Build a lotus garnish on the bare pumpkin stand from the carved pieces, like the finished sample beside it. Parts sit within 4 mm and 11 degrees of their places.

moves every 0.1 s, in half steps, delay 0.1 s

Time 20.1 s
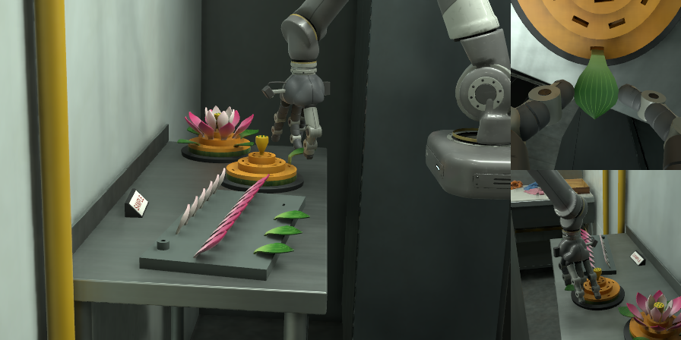C515 R534613744503600501468500595043t500466675i530610668m500532678r470611667e588478697

hold
R500504500502498504500
R502508499503500505500
R502508499
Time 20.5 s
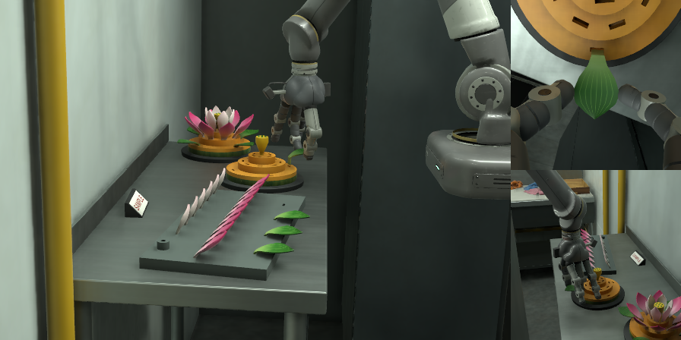C515 R534614743501600502468498595043t500466675i530610668m500532678r470611667e589477697

R500510500
R498514501
R500514500
R502508499
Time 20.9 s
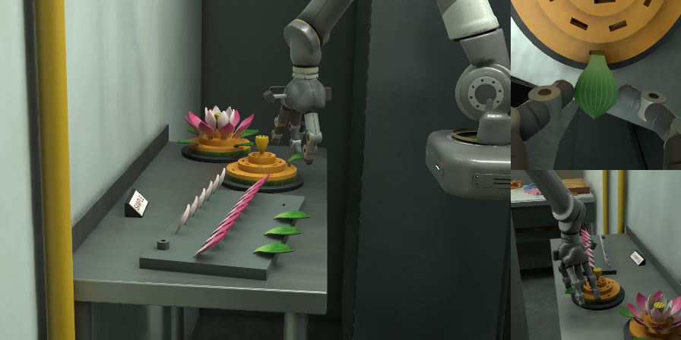C515 R534617743501600502468498595043t500466675i530610668m500532678r470611667e587478697

R500502500
hold
hold
R500506500
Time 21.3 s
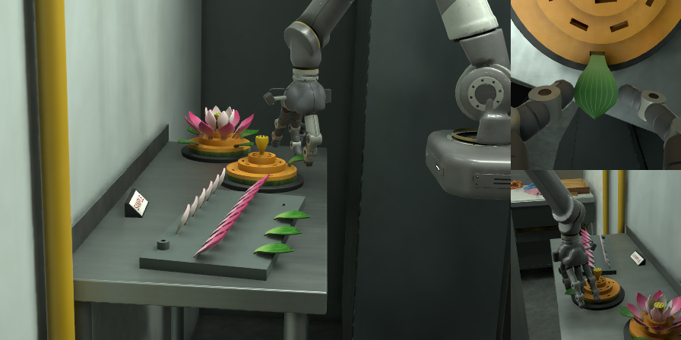C515 R534617744501600502468498595043t500466675i530610668m500532678r470611667e587478698

R500512500t500502500m500497500
R500510500t500501500m500499500
R503504501t500499500m500501500
Rt500498500m500502500
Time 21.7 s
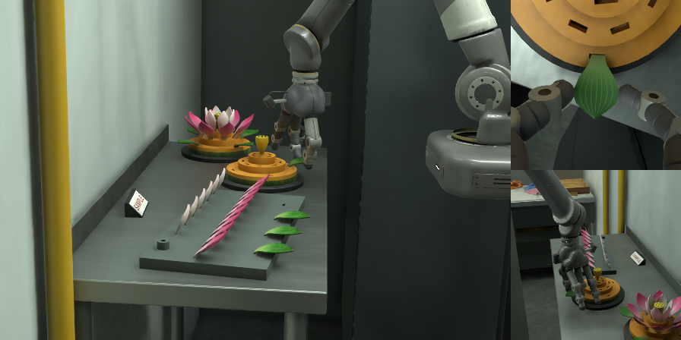C515 R534619744501600502468498595044t500466676i530610668m500533678r470611667e586479698

R503498501t500496500m500503500
R503488501t500495500m500504500
R501474497t500492500i500507495m500507500r500507495
R498464483i500510492r500510493
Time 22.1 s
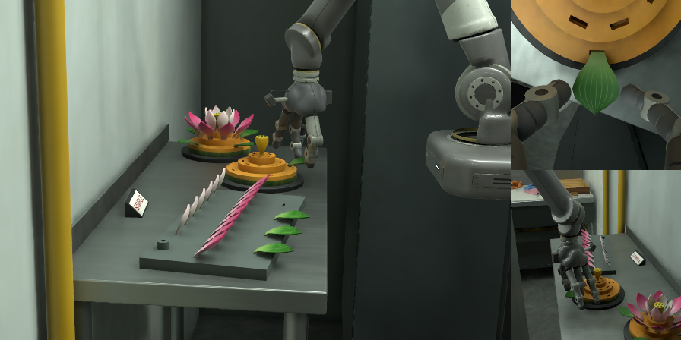C515 R534616743501600502468498595054t500461676i530612667m500538678r470612666e588478697

R495460464500502500500i500511492r500510493
R492466432498512501500i500508494r500507494
R491476402498522501500i500504496r500504497
R489486385498528501500i500502498
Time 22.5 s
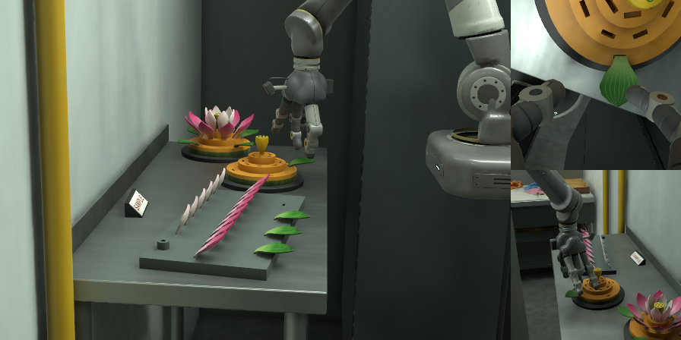C515 R533608726500600502479498598061t500457676i530623659m500541678r470624658e597474691

R489490380498530501500
R488492378498530501500
R486494379498530501500
R486498379498532501500
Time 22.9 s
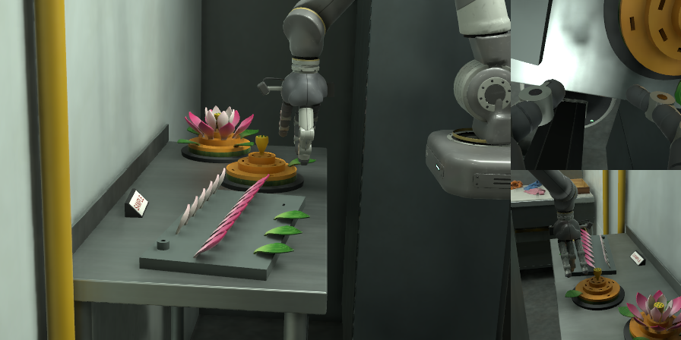C515 R530607702500600502500498600061t500457676i530625657m500541678r470624657e602472684

R486498379496530502500
R488500378496524502500r500500499
R488504378498518501500
R487506381r500501499
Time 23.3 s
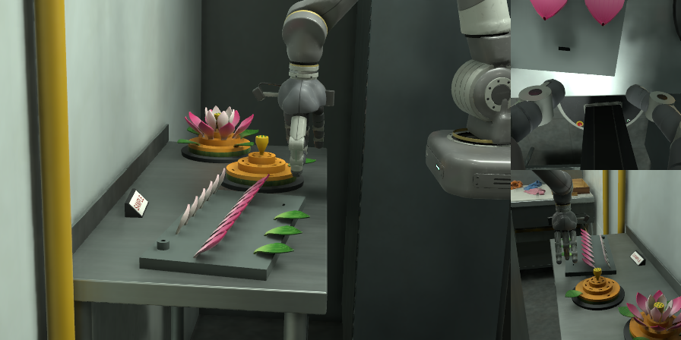C515 R527607675499600502519499598061t500457676i530625657m500541678r470623657e602472679

R487508386498502501500
R491510397
R491512411
R492518435
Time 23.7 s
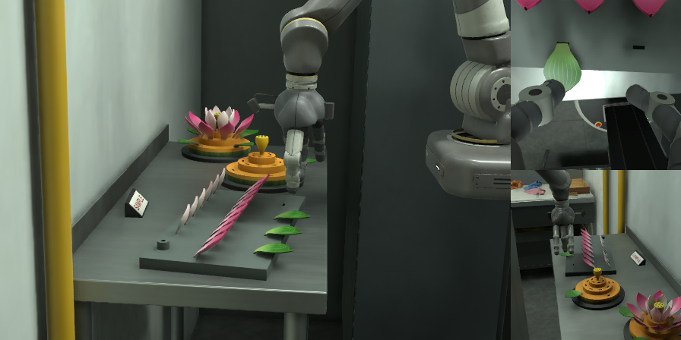C515 R525609652499600502520499598061t500457676i530625657m500541678r470625657e596474673

R495524455
R498524479
R497520495
hold
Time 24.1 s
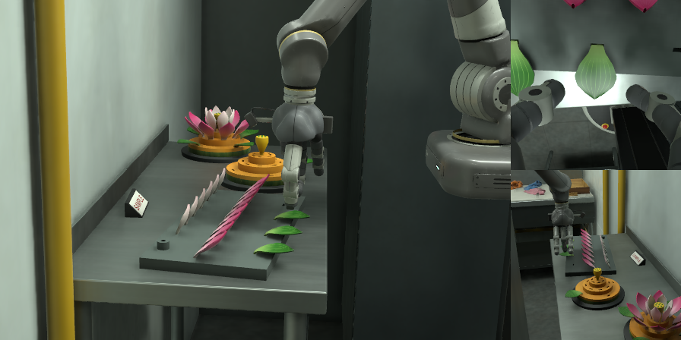C515 R524614646499600501520499598061t500457676i530625657m500541678r470625657e591476670

R501502502
hold
hold
R498512501
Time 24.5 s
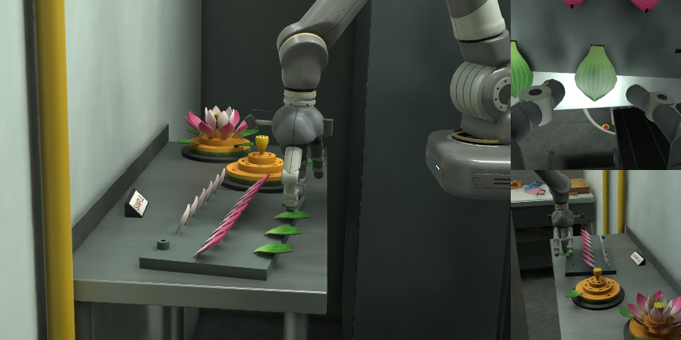C515 R524615646498600501520499598061t500457676i530625657m500541678r470625657e591476670

R498524501
R500530500
R500530500t500504500m500496500
R501524502t500505500m500495500
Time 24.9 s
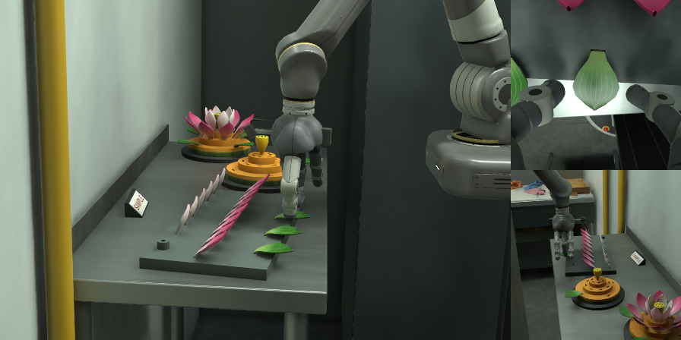C515 R524621646499600501520499598058t500458676i530625657m500540678r470625657e587478668

R501514502
R500506500t500505500m500495500
Rt500505500m500495500
Rm500495500
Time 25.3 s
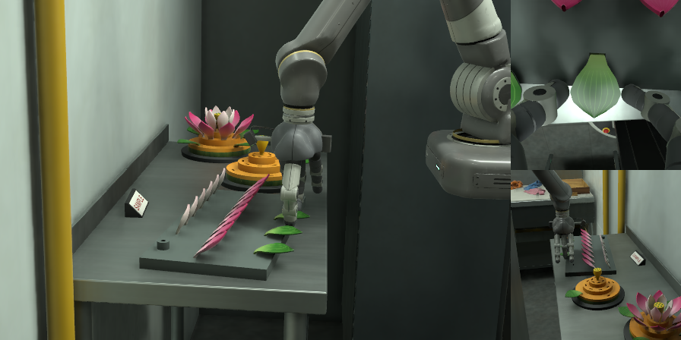C515 R524622646498600501520500598049t500463676i530625657m500535678r470625657e586479668

Rt500505500m500500501
Rt500502500i500499501m500496500r500498501
Ri500494505m500496499r500494505
R501502502t500503500i500493506m500494499r500493505
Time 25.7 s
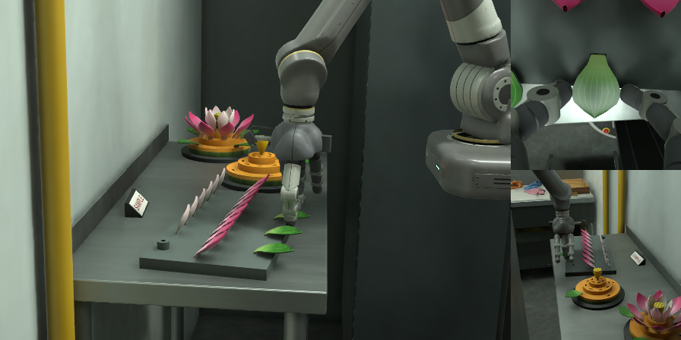C515 R524622646498600501520499598047t500464676i530621660m500534678r470621660e586479668

R501500502i500492506r500495504
R501490502t500503499i500493505r500495504
R501476502i500494504
R497458513i500495503r500496503
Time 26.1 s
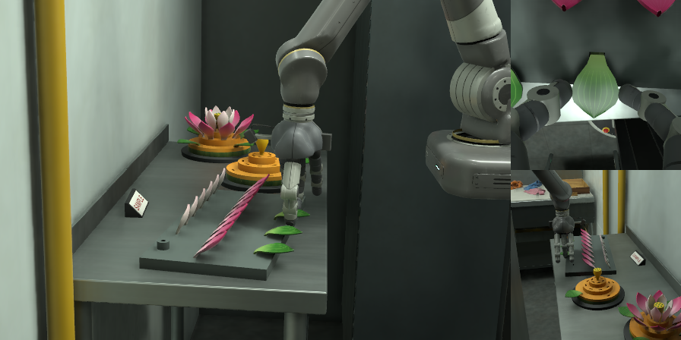C515 R524620646498600501520500598045t500464676i530614665m500533678r470616664e588478668

R494446528500496500500r500495504
R489442557499484498500
R482442583499472498500
R479446596499458498500
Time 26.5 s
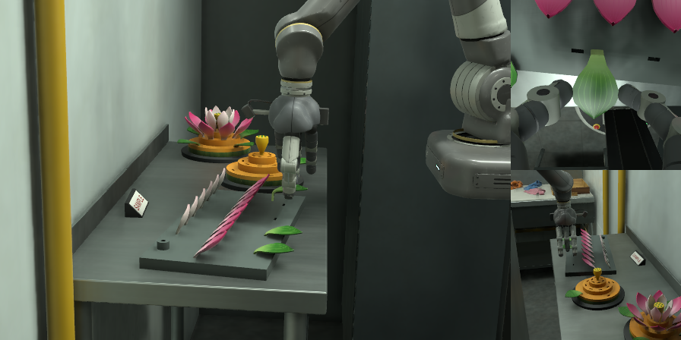C515 R521606661498600500504500600044t500465676i530611667m500532678r470611667e596474675

R480450598501448497500
R479454600502442499500
R478456603502440499500
R479458605501440497500
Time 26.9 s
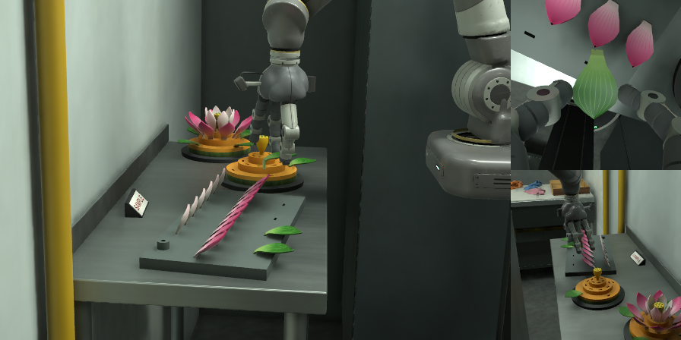C515 R516596683499600500461500592044t500465675i530610667m500532678r470611668e600473681

R477460606501438497500
R476464608504438498500
R476468613504438498500
R476472613502438499500
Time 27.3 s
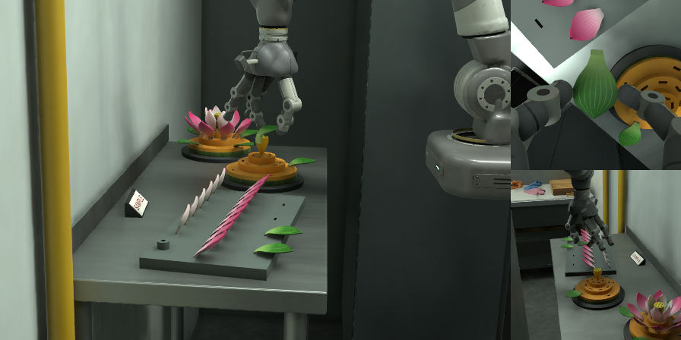C515 R512589705501600501427500568044t500465675i530610667m500532678r470611668e597474686

R476478613502438499500
R477486615502438499500
R477494615503438501500
R476506616503438501500
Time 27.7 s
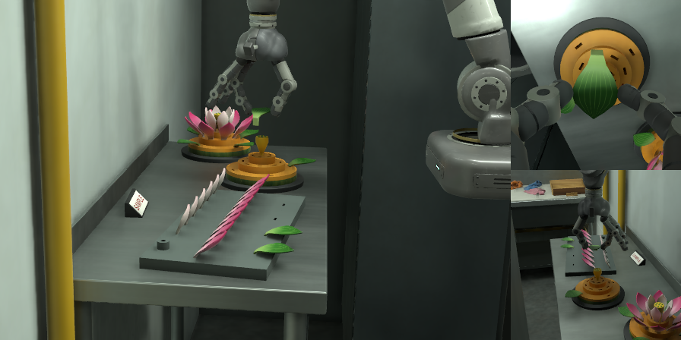C515 R507585730501600501404500527044t500465675i530610667m500532678r470611668e589477693

R478518612504438500500
R478540603504440500500
R481560590503444501500
R485572568501456502500
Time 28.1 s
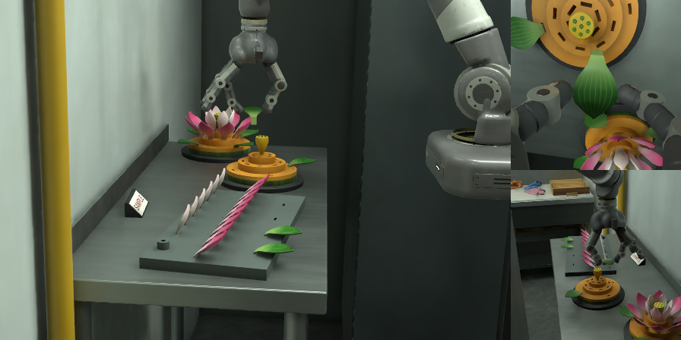C515 R502595755500600503403501477044t500465675i530610667m500532678r470611668e579484705

R491578545501472502500
R495572521503484501500
R498560505
R499544498
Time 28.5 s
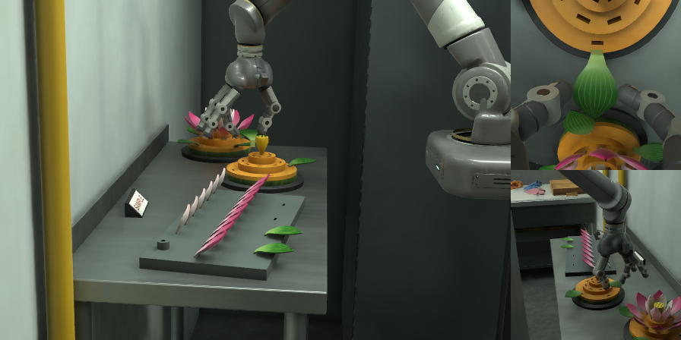C515 R501609760500600503405501467044t500465675i530610667m500532678r470611668e572490711

R500528500
R501514497501500502500
hold
hold
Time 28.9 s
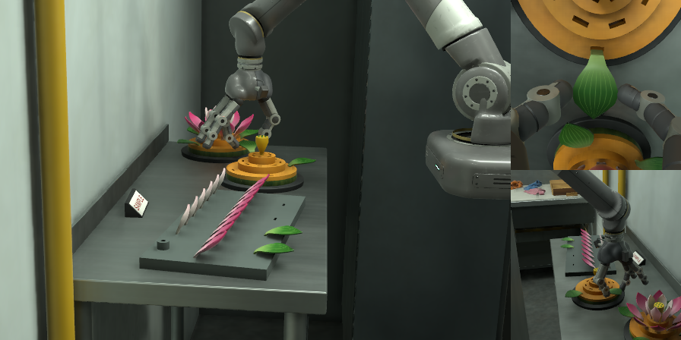C515 R501613760499600503405500467044t500465675i530610667m500532678r470611668e571491712

hold
R499506503497500499500
R497510504494500501500
R499510503
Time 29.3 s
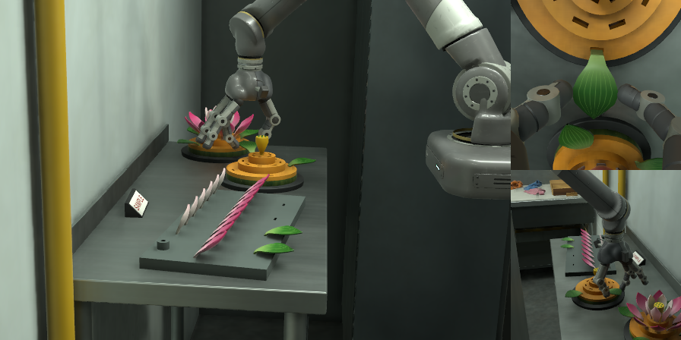C515 R500614760499600501405499468044t500465675i530610667m500532678r470611668e570491713

R500508500
R501512497
R502516499
hold
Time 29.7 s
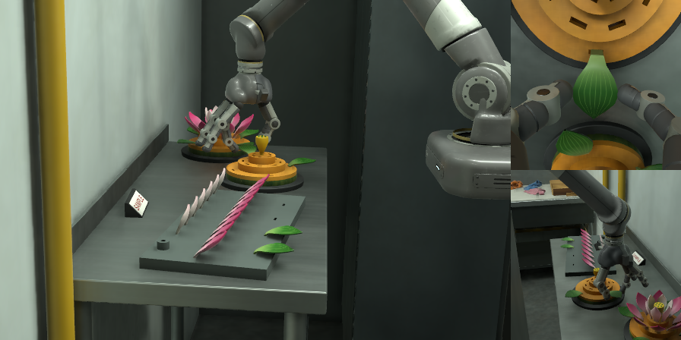C515 R500617760499600501405499468044t500465675i530610667m500532678r470611668e570492714

R500502500
hold
hold
R500508500
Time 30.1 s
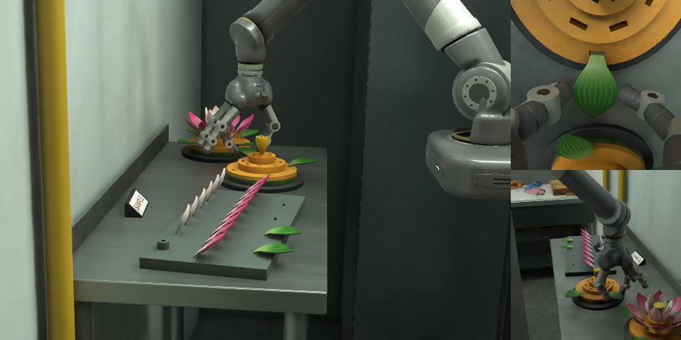C515 R500617760499600501405499468044t500465675i530610667m500532678r470611668e570492714

R500512500t500502500
R500510500t500501500m500499500
R499502503t500499500m500501500
Rt500498500m500502500
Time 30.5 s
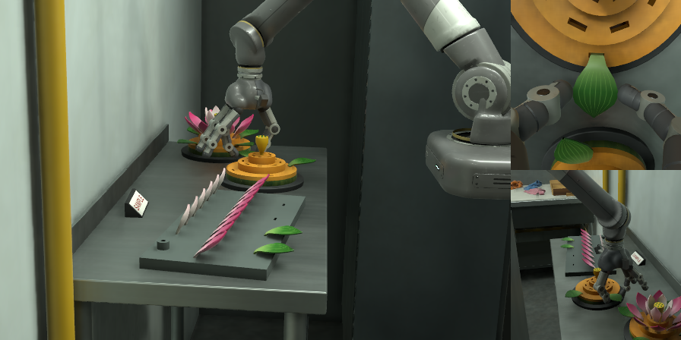C515 R500619760499600501405499468045t500465676i530610667m500532678r470611668e569493715

R499498503t500496500m500504500
R499488503t500495500m500505500
R500472500t500493500i500507496m500508500r500507495
R501452493500498500500i500509494m500506500r500510493
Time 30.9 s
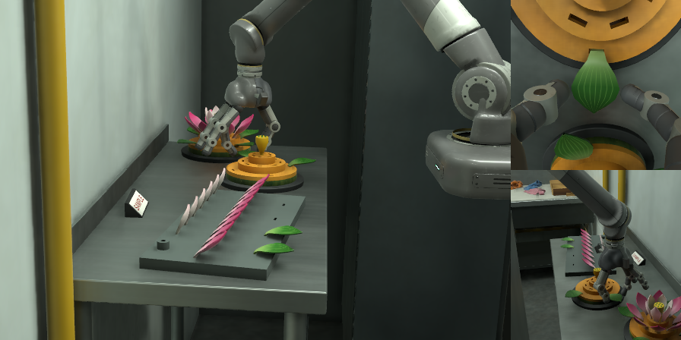C515 R500616760499600501405499468055t500460676i530613666m500538678r470612667e570492714

R503436483i500510493r500510492
R504430455500496500500i500507494r500507494
R506430423499490498500i500505496
R508442397499484498500i500502498r500503497
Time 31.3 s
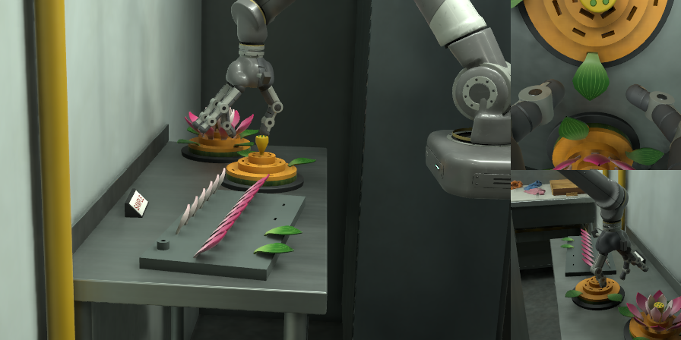C515 R501599748498600501408499462062t500456676i530622659m500541678r470620661e577485707

R511458385499480498500i500504497r500505496
R510472378499476498500
R508482375499474498500i500501498
R510490374499474498500i500501499r500504496
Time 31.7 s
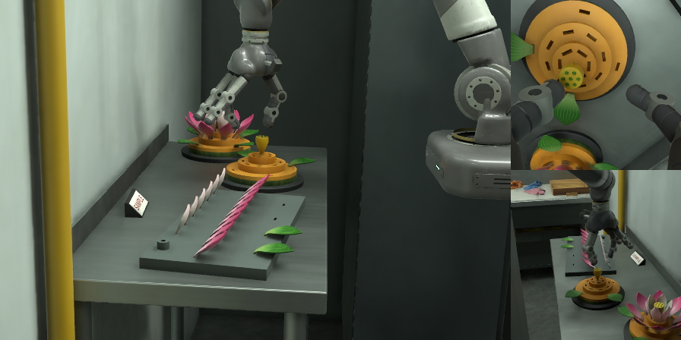C515 R503594721498600501416499445062t500456676i530624657m500541678r470623659e587478696

R511494376499474498500r500503497
R511498376500476500500
R510502374500476500500
R510504374499474498500
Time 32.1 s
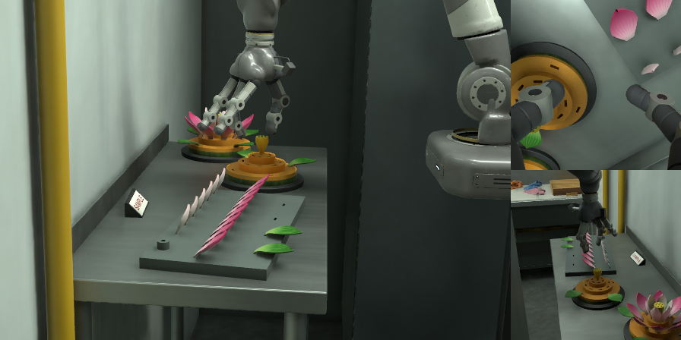C515 R506593696498600501427500432062t500456676i530625656m500541678r470622659e592475688

R511508376499474498500
R509510377500476500500
R511512376498474501500
R511516376497474499500
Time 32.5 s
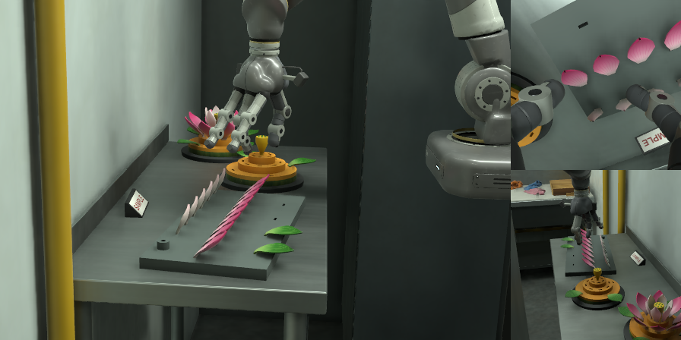C515 R508596665499600501444500417062t500456676i530625656m500541678r470622659e592475683

R509518377499476498500
R509520377500476500500
R511520376498474501500
R512522377498474501500
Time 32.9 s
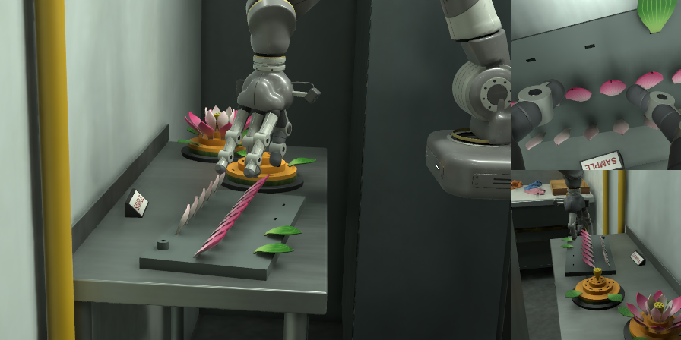C515 R510600641499600501459501409062t500456676i530625656m500541678r470622659e586478676

R510524378498474501500
R508526379498476501500
R511526385500480500500
R510526396498486501500
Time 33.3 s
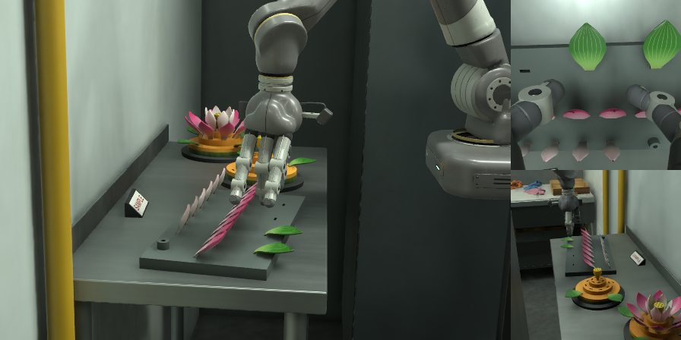C515 R513606614499600501475501403062t500456676i530625656m500541678r470622659e577483667

R507528411498490501500
R506528432
R505528453498498501500
R503524476
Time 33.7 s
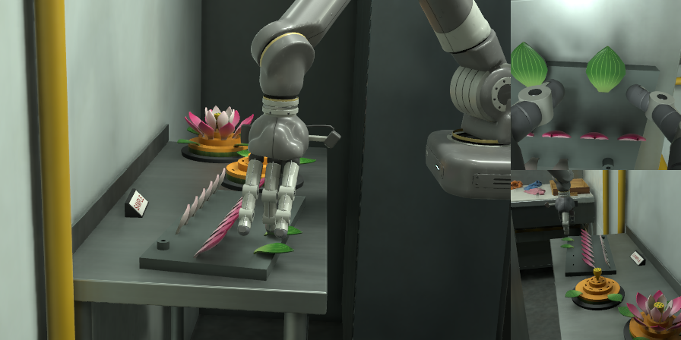C515 R514613597499600501480501402062t500456676i530625656m500541678r470622659e571489658

R500520496
R499512503
hold
hold
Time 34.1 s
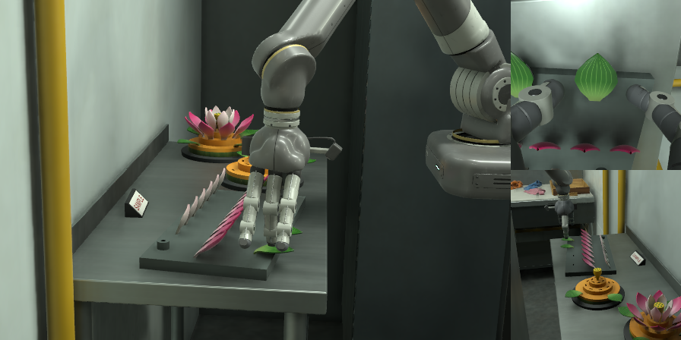C515 R514615597499600501480500402062t500456676i530625656m500541678r470622659e570490657

hold
hold
R500512500
R500522500499498498500
R498528501
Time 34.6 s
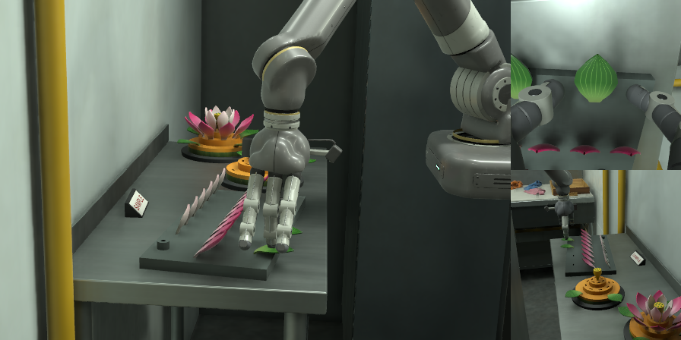C515 R514617597499600500481500402062t500456676i530625656m500541678r470622659e568491657

R498530501500500500500t500504500m500496500r500503498
R500524500t500505500m500495500
R502514499m500495500
Rt500505500m500495500
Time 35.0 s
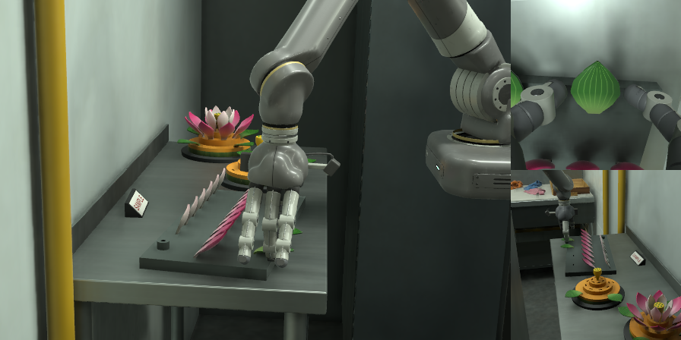C515 R514622597499600500481500402054t500460676i530625656m500537678r470624657e566493656

Rt500505500m500495500
Rt500505500m500495500
Rt500505500m500495500
Rt500501500i500498502m500496499r500499501
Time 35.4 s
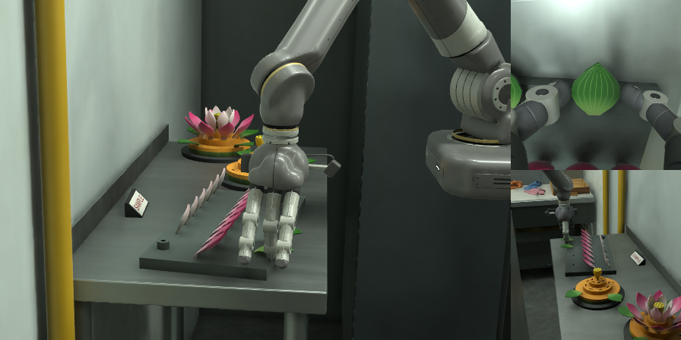C515 R514622597499600500481500402047t500464676i530625657m500534678r470625657e566493656

R498502501t500501500i500493506m500495499r500494505
Rt500503499i500493506m500494498r500493506
R500500500i500493506m500495499r500492506
R500488500i500494505r500493506
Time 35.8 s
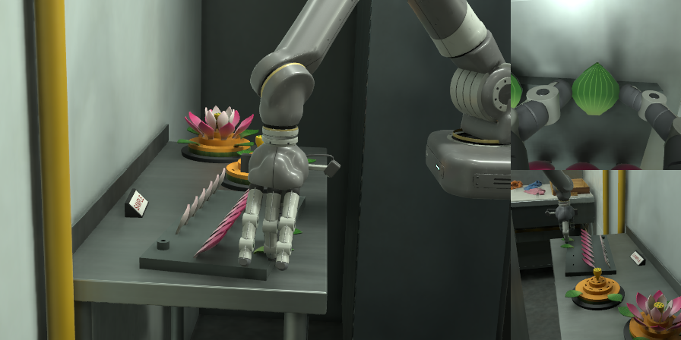C515 R514622597499600500481500402045t500464676i530618662m500533678r470618662e566493656

R501474502r500494505
R500452504500502500500i500499501r500495503
R496436511500504500500r500499500
R490424534500516500500i500501499r500499500
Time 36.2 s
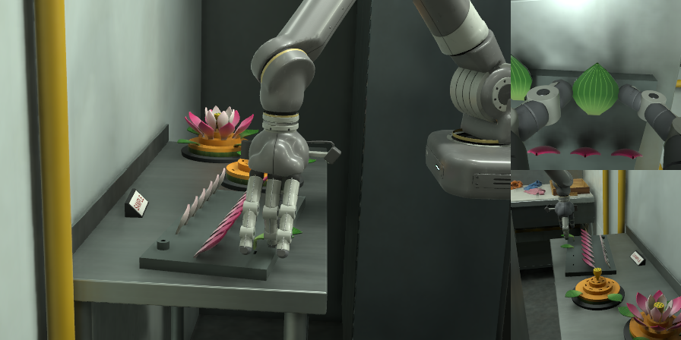C515 R514613598499600500479500402045t500465676i530616665m500532678r470611667e570489659

R486422561499530498500
R481434586499548498500
R479452600501562497500
R476466604501568497500
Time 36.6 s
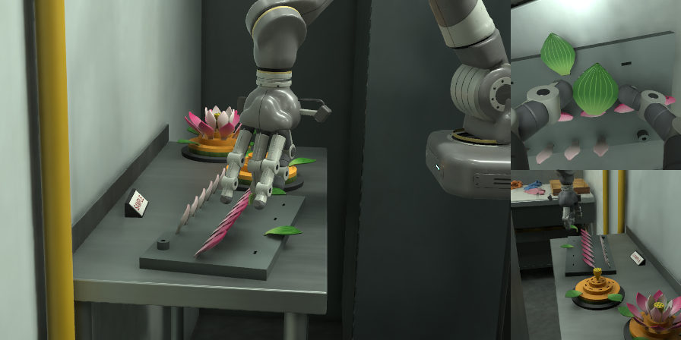C515 R509598618500600500442500419044t500465675i530612667m500532678r470611667e580482667

R474476607499570498500
R473484610499570498500
R476490611499568498500
R475494609500568500500
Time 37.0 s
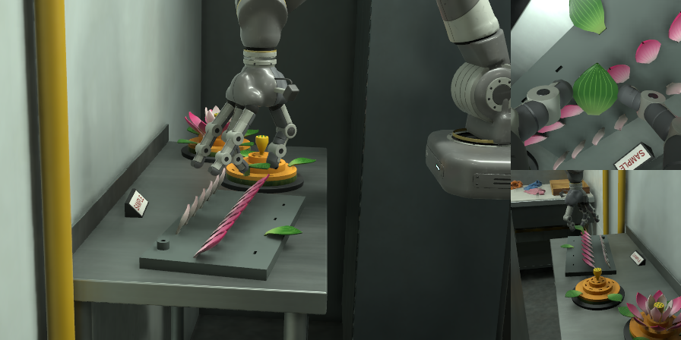C515 R504594640500600499411500454044t500465675i530612668m500532678r470611667e585478674

R475498609500568500500
R476502611499568498500
R476506611499570498500
R475510609500570500500
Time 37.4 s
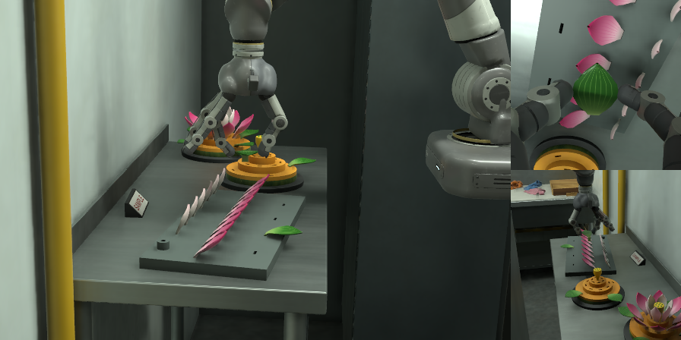C515 R498595667500600497401500514044t500465675i530612668m500532678r470611667e584478679

R475512609501568502500
R476514611500568500500
R475516609500568500500
R475518609501568502500
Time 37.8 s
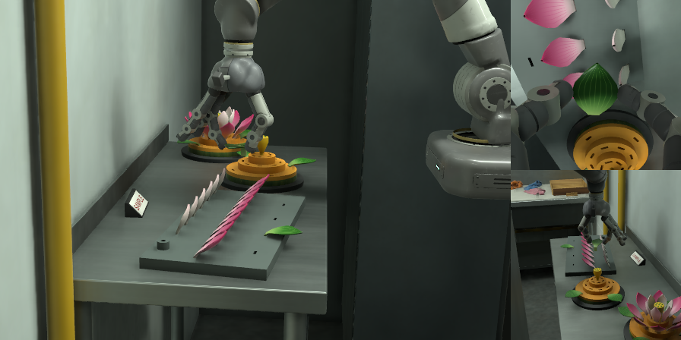C515 R493598689499600497418501557044t500465675i530612668m500532678r470611667e580480683

R476520608501568502500
R477522606501564502500
R476526604501558502500
R478526594501542502500
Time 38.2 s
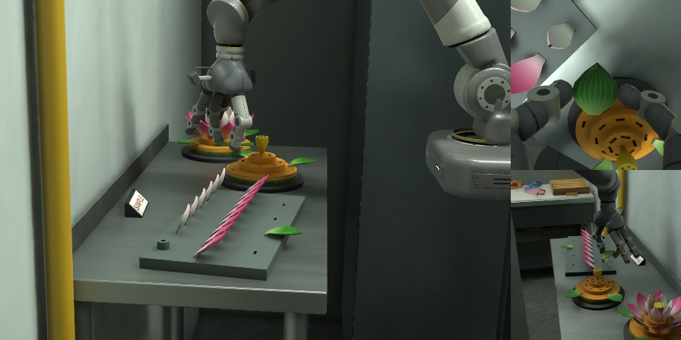C515 R488603713497600498455500589044t500465675i530612668m500532678r470611667e571485688

R481528581501526502500
R487532558501514502500
R493534535
R497530515
